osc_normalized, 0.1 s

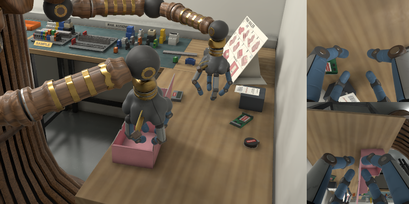R 698 -321 1117, -3 35 -94, -75 61 25, 30, tips 0 -25 179, 25 0 179, 0 25 179, -25 0 179. L 794 275 979, 0 0 -100, -95 -32 0, 68, tips 0 44 178, 44 0 179, 0 -44 179, -43 0 178. Base. Camera 950 -1153 1707, -25 84 -49, 95 30 2

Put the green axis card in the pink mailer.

[0.000, 0.000, 0.000, 0.000, 0.000, 0.000, 0.70, 0.000, 0.000, 0.000, 0.000, 0.000, 0.000, 0.000, 0.000, 0.000, 0.000, 0.000, 0.000, 0.000, 0.000, 0.000, 0.000, 0.000, 0.000, 0.30, 0.000, 0.000, 0.000, 0.000, 0.000, 0.000, 0.000, 0.000, 0.000, 0.000, 0.000, 0.000, 0.102, 0.018, 0.000]
